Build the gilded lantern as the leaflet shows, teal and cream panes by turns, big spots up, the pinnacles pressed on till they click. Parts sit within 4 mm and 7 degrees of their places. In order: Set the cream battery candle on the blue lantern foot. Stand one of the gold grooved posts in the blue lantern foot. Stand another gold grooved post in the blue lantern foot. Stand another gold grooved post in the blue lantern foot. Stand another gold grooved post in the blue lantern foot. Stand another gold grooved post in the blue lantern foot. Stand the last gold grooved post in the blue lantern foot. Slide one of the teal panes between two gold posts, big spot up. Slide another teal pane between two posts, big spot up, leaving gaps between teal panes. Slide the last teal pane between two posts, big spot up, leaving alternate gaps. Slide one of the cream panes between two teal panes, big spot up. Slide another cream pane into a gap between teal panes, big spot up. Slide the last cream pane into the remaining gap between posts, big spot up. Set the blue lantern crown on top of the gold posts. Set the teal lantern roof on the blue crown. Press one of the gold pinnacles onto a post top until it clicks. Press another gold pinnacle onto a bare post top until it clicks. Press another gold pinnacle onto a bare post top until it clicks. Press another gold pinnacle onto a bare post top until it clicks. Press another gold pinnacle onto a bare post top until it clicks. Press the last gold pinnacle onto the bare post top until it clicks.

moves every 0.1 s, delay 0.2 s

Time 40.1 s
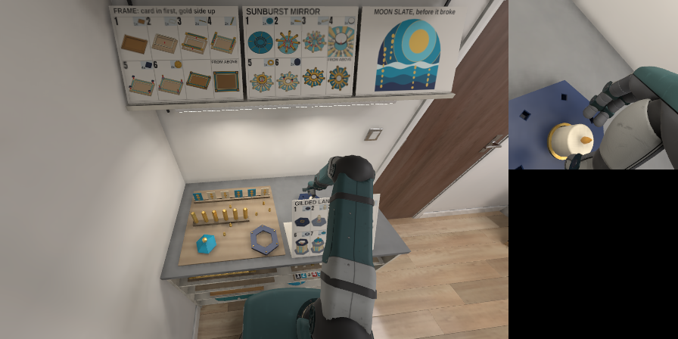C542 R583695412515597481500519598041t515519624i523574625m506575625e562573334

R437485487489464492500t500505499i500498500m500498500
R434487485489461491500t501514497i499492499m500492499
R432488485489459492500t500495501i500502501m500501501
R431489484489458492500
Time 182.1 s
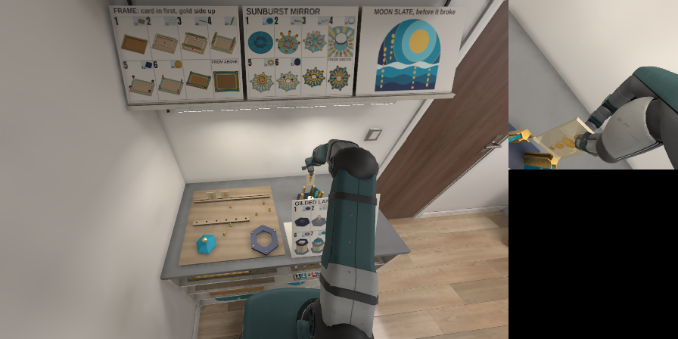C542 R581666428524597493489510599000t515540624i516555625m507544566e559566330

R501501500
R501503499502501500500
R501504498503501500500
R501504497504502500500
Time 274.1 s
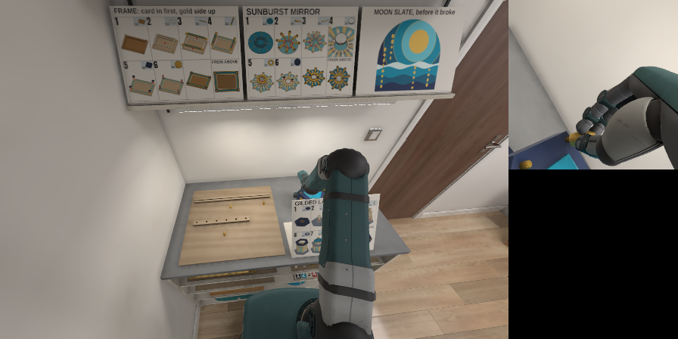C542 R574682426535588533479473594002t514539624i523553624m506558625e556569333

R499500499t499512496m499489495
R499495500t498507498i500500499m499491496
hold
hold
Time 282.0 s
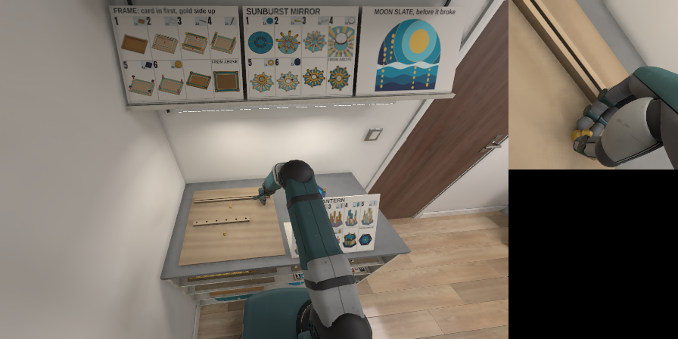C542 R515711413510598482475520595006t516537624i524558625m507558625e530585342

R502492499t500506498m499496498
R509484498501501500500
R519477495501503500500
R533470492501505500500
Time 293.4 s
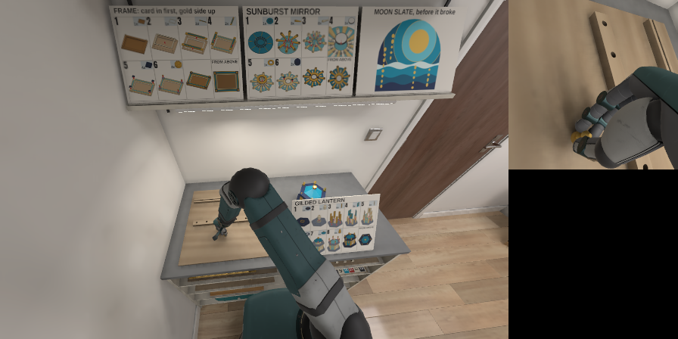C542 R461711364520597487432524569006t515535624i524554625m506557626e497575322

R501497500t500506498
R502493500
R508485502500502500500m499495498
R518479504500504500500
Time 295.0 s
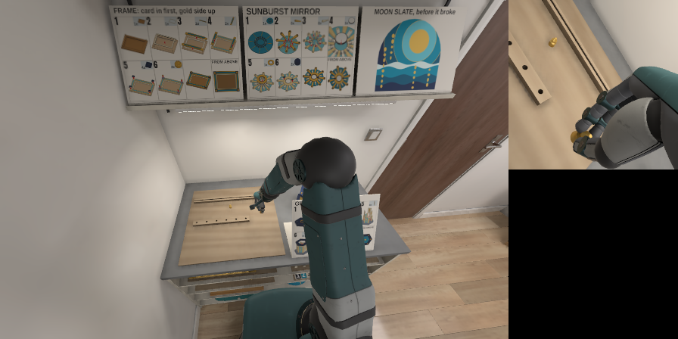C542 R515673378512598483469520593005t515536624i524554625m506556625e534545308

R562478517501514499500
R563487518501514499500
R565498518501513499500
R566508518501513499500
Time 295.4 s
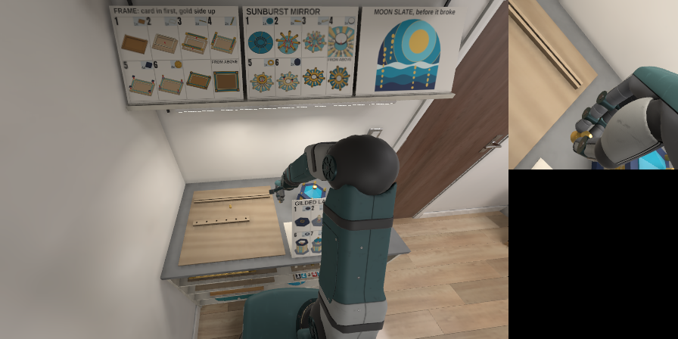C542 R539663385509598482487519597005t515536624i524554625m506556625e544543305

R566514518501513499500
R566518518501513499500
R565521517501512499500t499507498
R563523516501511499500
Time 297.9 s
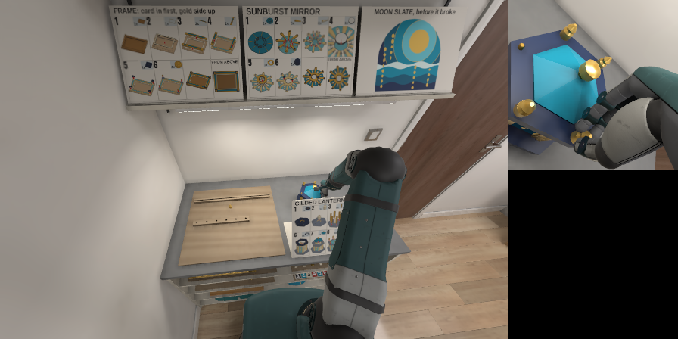C542 R596682400513598483513515598005t515536624i524554625m506556625e567562324

R499505500
R499508499
R499510499
R498511499
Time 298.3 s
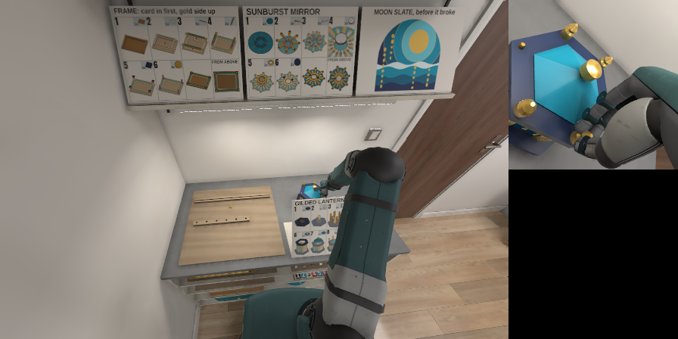C542 R596683400513598484513515598003t515536624i523553625m506556625e567562325

R498513499
Ri499496499
Rt502519493i499495498m499493497
R498511497
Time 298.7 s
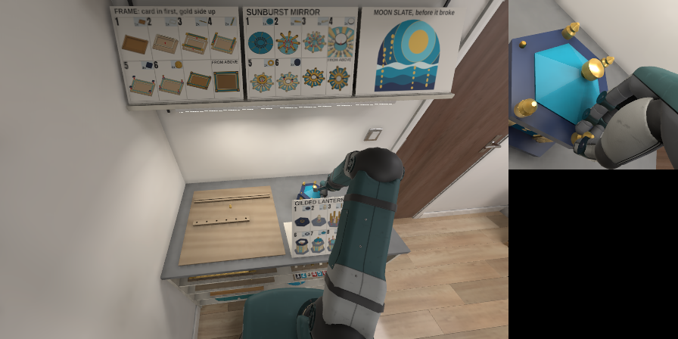C542 R596684401513598485513513598003t515534624i523551624m506554624e567563325

hold
R499509498
R500505499
R500501500
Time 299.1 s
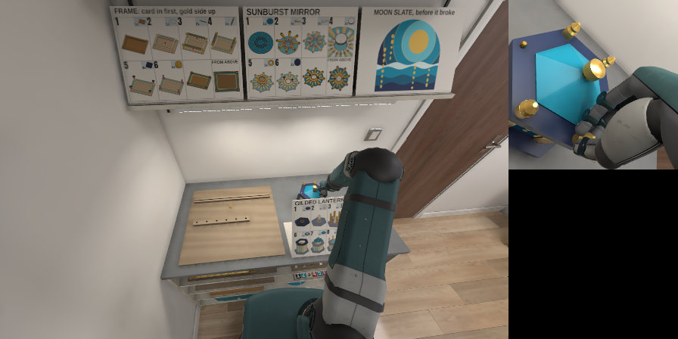C542 R596684401513598485513514598003t514534624i523550623m505554624e567563325

R501498500
R501496500t502514496i499496499m500495498
R501496500t500505499i500499500m500498499
Rt500498500i500501500m500501500
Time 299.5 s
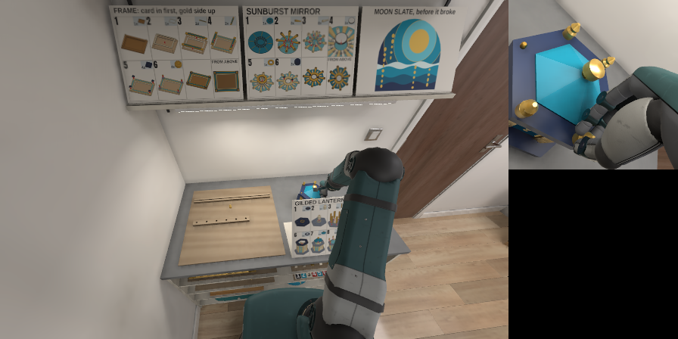C542 R596683400513598484513515598003t515535624i523550623m505554624e567562324

Rt500496500i500503500m500503500
Rt500495500i500505500m500505500
Rt500495500i501511501m500507500
Rt500498500i500511501m501506500
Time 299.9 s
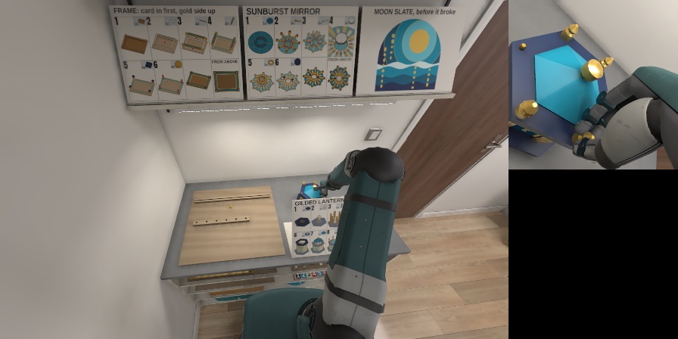C542 R596683400513598483513515598008t514532624i523552624m505557625e567562324

Rt501500500i500508501
Rm501502501
hold
hold
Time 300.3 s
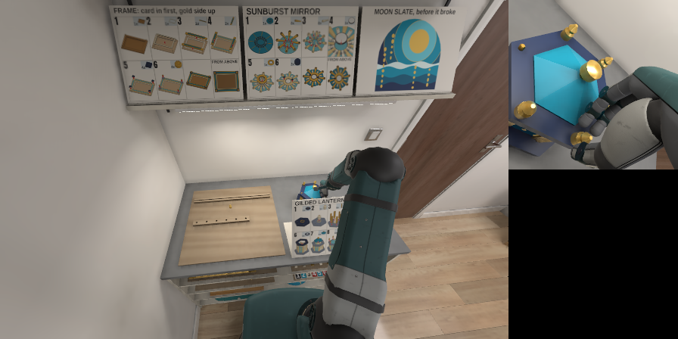C542 R596683400513598483513515598019t515530624i524563625m506564625e567562324

R499497500
R498492500
R492485500501499500500
R484479500501497500500
R470476501501495500500
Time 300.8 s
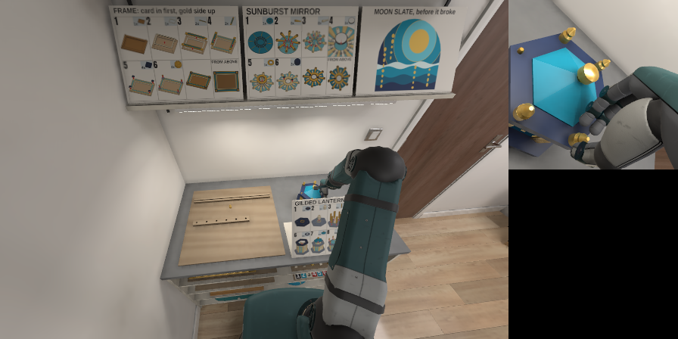C542 R594679400513598484513514598019t515530624i524563625m506564626e566560323

R457477501502494500500
R447486502503492501500
R440496502503491501500
R437506503503491501500
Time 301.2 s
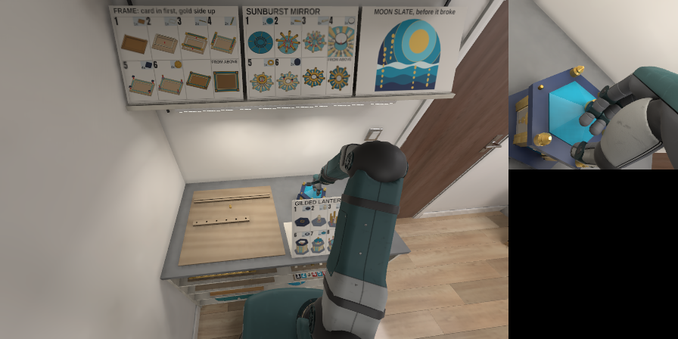C542 R578671401514598488504511599019t515530624i524563625m506564626e558553318

R436513503503490502500
R435517503503490502500
R435518503503490502500
R435518502503490502500
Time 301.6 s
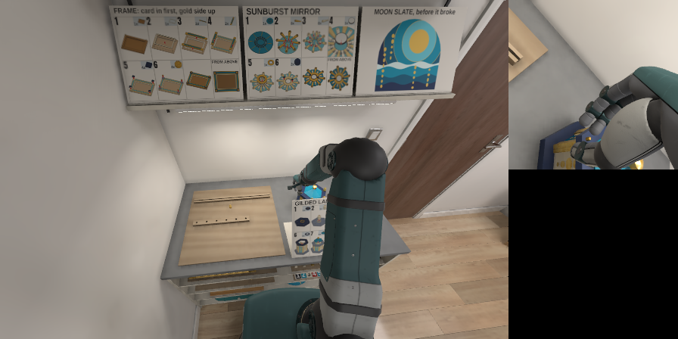C542 R553675403514599495489507599019t515530624i524563625m506564626e548554320

R435518502504490502500
R435518502503490502500
R435518503503490503500
R435518503503491503500
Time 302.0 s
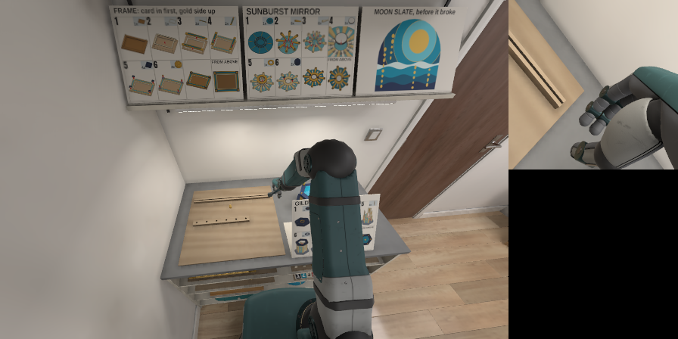C542 R526683404511599501475502597019t515530624i524563625m506564626e537558325

R435518502503491503500
R436518502503491503500
R436518502503491503500
R436518502503492503500
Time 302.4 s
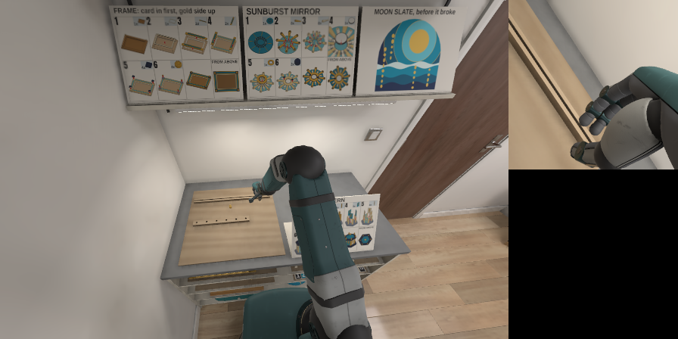C542 R500690406507600506462497592019t515530624i524563625m506564626e525566329

R437517501502492504500
R444516501502493503500
R452513501502494503500
R466509501
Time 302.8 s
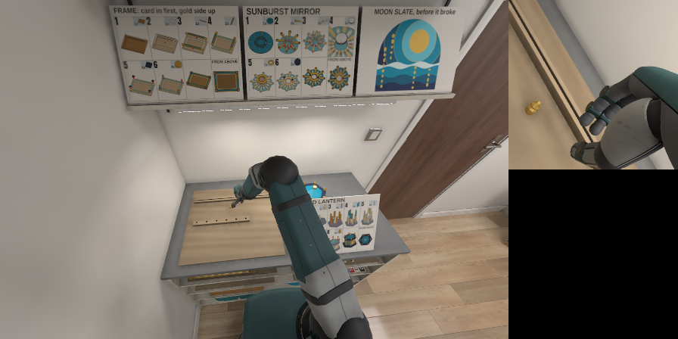C542 R475697407502600510451493587019t515530624i524563625m506564626e513576332

R479505500501498502500
R490503500
hold
hold
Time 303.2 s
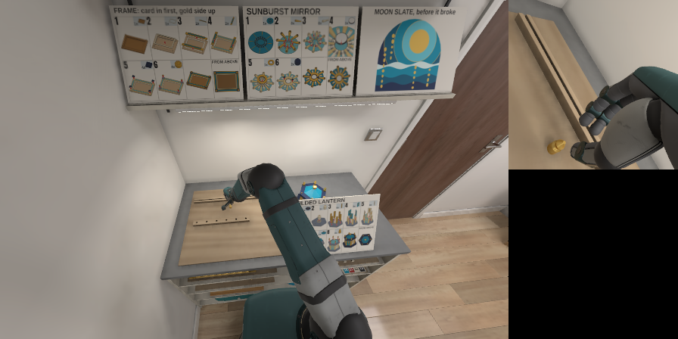C542 R465700408500599511448490585019t515530624i524563625m506564626e508580332

hold
R500503499
R500508499
R500515499
R501520499
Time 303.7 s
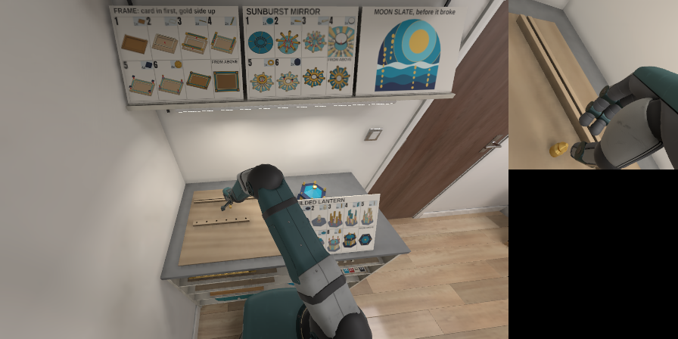C542 R464702407499599511448490585019t515530624i524563625m506564626e507582332

R501521500
R500518500t500506500i500497501m500494500
R500512500
R500507500i500496500m500494500
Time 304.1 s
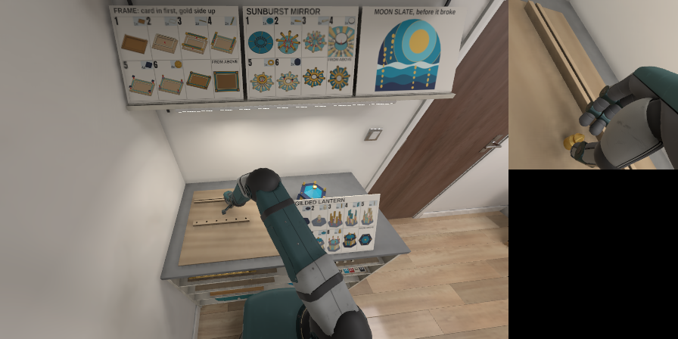C542 R464710407499599511448490585018t515531625i524563625m506563626e506588335

R501504500t500502499i500498499m500498499
Rt500507498i500495499m500496498
Rt500503499i500498500m500498499
Rt501508498i499496499m500495499
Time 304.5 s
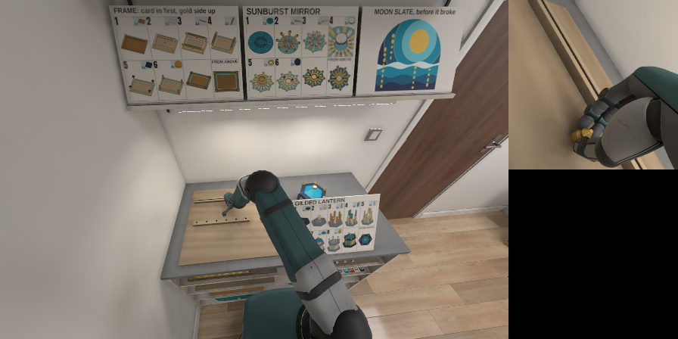C542 R465712407499599511448490585007t515536624i524559625m506557625e506589335

Rt502513495i499493497m500494497
Rt502515495i499492497m499493497
hold
Ri498491497
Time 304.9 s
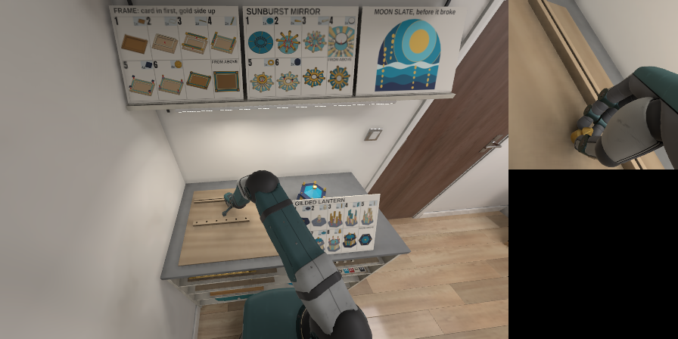C542 R465712407499599511448490585002t516539623i524558625m506554624e506589335

Ri497490497m500497499
Ri497489496
R500499500
R500496500
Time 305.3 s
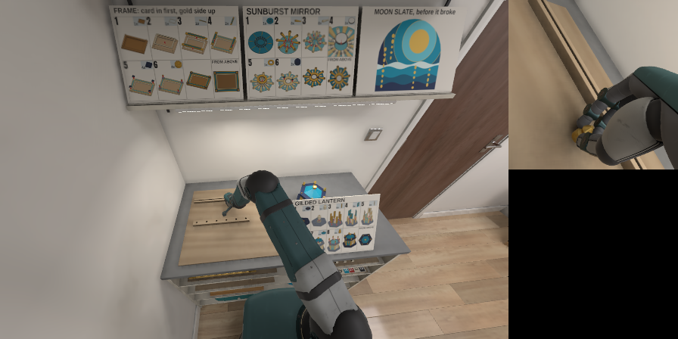C542 R465712407499599511448490585000t515541623i524559626m505551623e506589335

R503492500
R512485500500502500500
R524480500500504500500
R539476502500506500500
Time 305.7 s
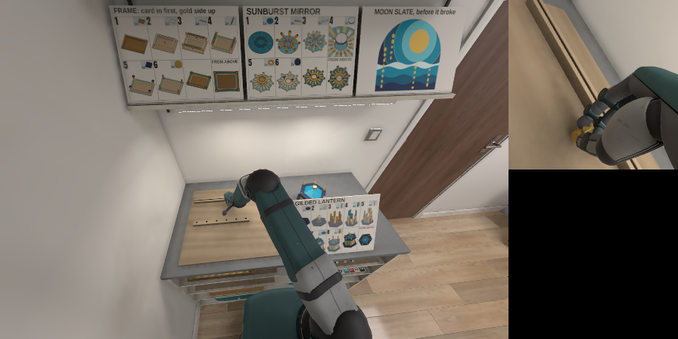C542 R467709407500599511449490586000t515541623i524559625m505551623e507586334

R552475503500509500500
R562475503500511500500i497488496m500499500
R566477502499511500500
R567477503499512499500
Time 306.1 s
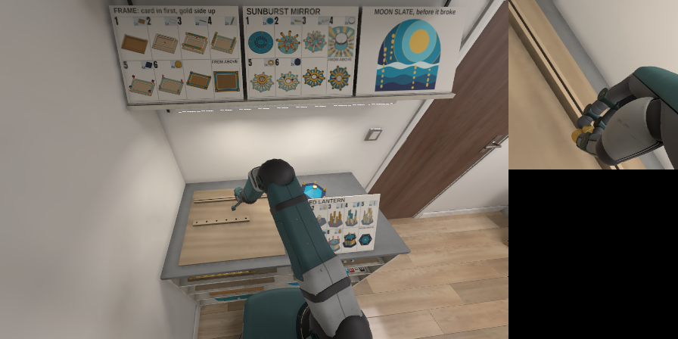C542 R490697408501599511462490592000t515541623i524559626m505551623e518574333

R568477504500512499500
R569477503500513500500
R570477503500513500500
R570478503499513499500i498487495m501500500
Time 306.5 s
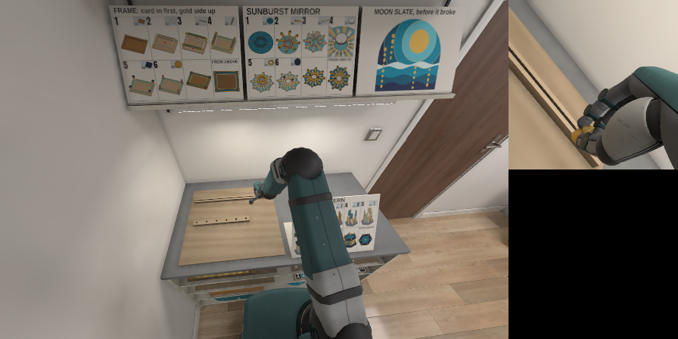C542 R514689409502599511477490597000t515541623i524559626m505551623e531565330

R571481503499513499500
R571485503500513500500
R571489503500514500500
R566494503500512500500
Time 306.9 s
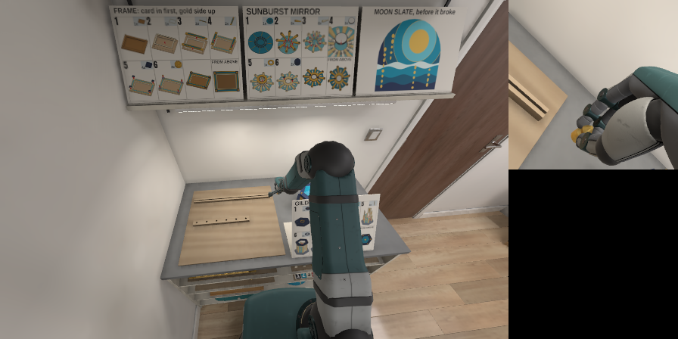C542 R542681410505599510496490599000t515541623i525559625m506551624e544559326

R558497503500510499500
R542500501500507499500
R527502500500505500500
R514502500
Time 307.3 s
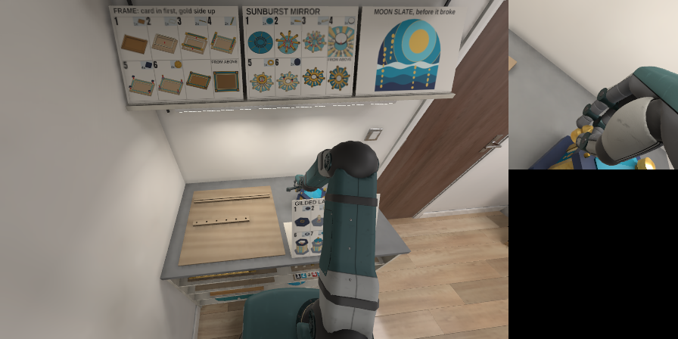C542 R565679410506599509511491599000t515541623i525559625m506551624e553559325

hold
hold
hold
R502502499501502501500
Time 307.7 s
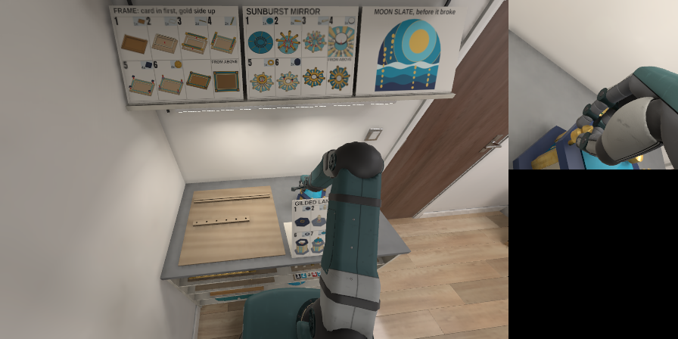C542 R568680410506599509513490599000t515541623i525559625m506551624e555559325

R503505498502503502500
R503505498
R501504499
R500504500t503511496i496486495m500501501
R500504500
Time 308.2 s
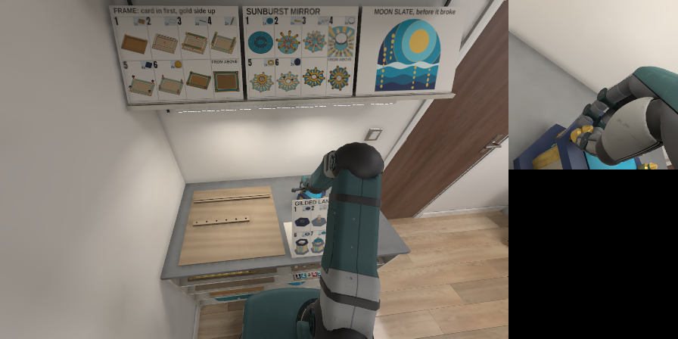C542 R569681410505599510516489598000t515541623i525559625m506551624e556560326

Ri497487495
hold
hold
R500501500t503512496i497485494
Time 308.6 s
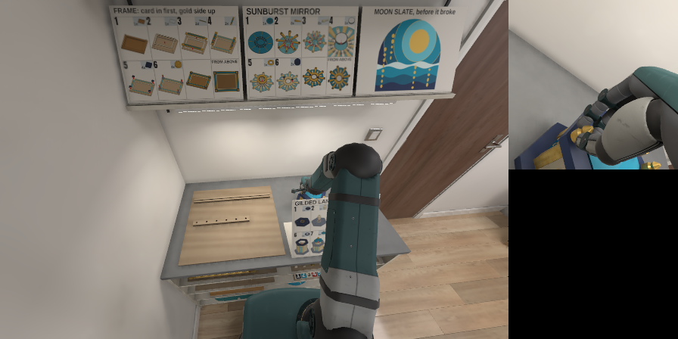C542 R569683410505599510516489598000t516541623i524559626m506551624e556561326

R500502500
R500504500
R500505499t503513495i496486494m500500499
R500506499
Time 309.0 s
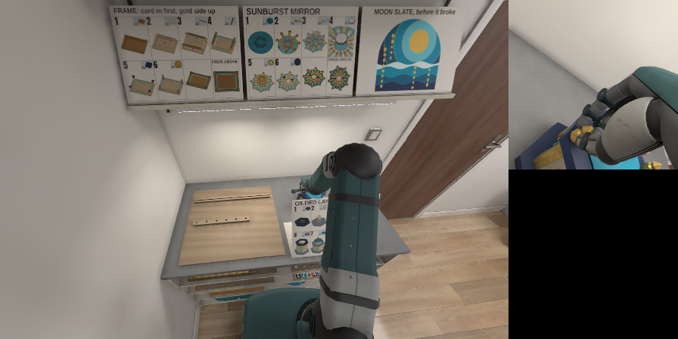C542 R569683410505599510516489598000t515541623i525558625m506552624e556561327

R500508499
R501510499
R501512499
R501512499t502513494i497492497m500496498
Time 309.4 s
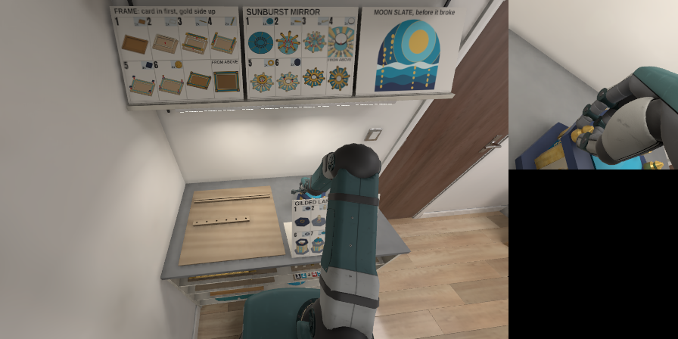C542 R569684410505599511516488598000t515541623i525558625m506552623e556562328

hold
Rt502511496i498493498m500497499
hold
hold
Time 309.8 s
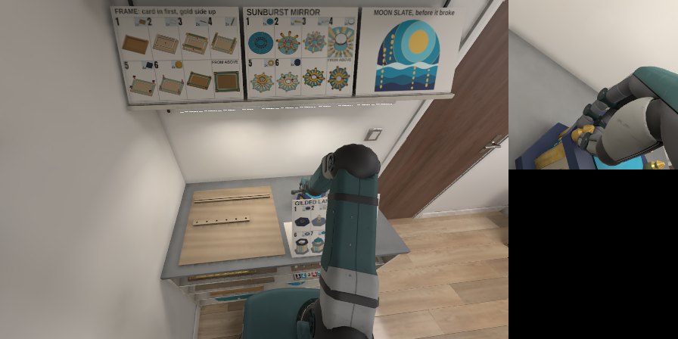C542 R569684411505599512516488598000t514542622i524559625m506551622e556562328

R500507499t502506498i498494498m500499500
R500503499t501501500i498496499m500502501
R500500500
R500498500i499496499m500501501
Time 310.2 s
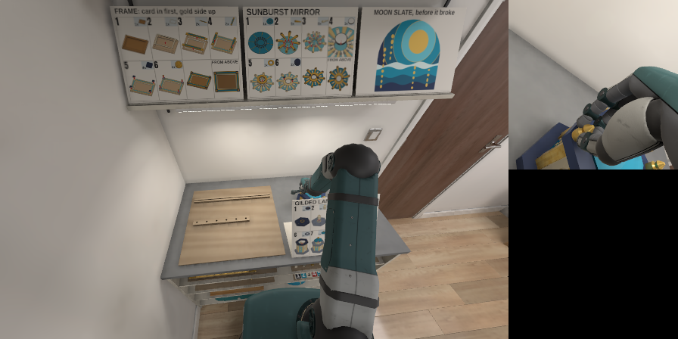C542 R569684410505599511516488598000t515541623i524560626m506552623e556562327

R500498500t500501500i500498500m501500500
Rt500500499i500501500m500500499
Rt500498499i500503499m500503499
R501499500t500495500i500505500m500505500
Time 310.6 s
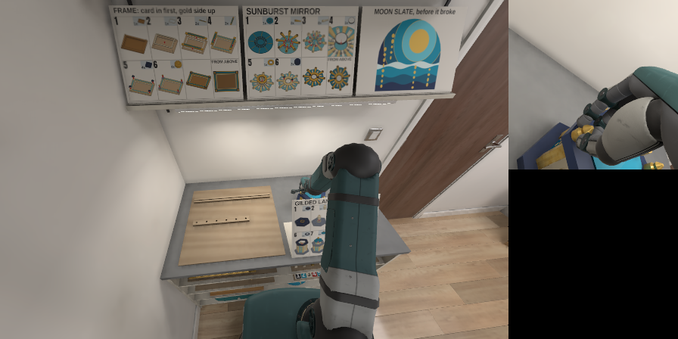C542 R569683410505599510516489598002t515540623i525561626m506553624e556561327

Rt500492501i499505499m500510501
Rt501492502i499503500m500509502
Ri499499500
Ri500498500
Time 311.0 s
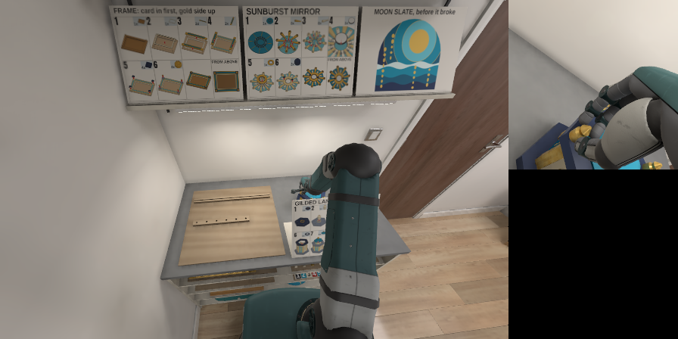C542 R569683410505599510516489598017t515532624i524566625m506562624e556561327

Rm501501501
Rt500499500
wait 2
R500496500t500496500i500503500m500503500
R500492500
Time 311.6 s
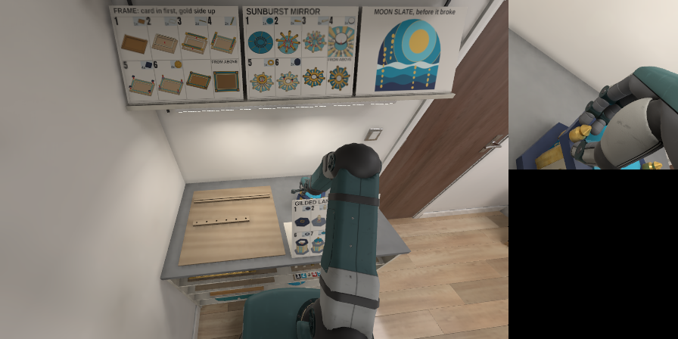C542 R569683410505599510516489598019t515530624i524564625m507564625e556561327

R500484499
R502476498500501500500t500495500i500505500m500505500
R507466493500502501500t500488500i500512500m500513500
R512459488500504501500
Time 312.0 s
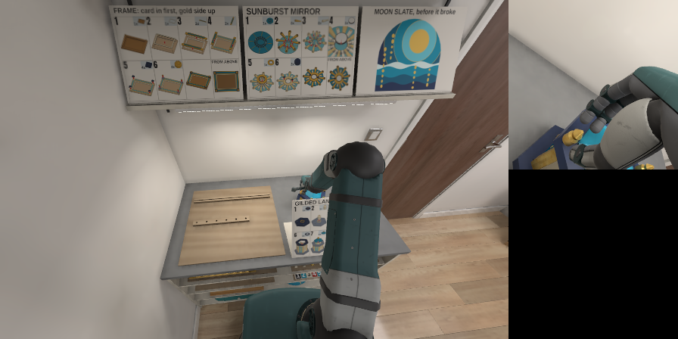C542 R569677409505599511516489598027t515526624i524568625m507567625e555557323

R519453482500506501500t500491500i500508500
R524450477500507501500
R525453476500507501500
R523459478500507501500
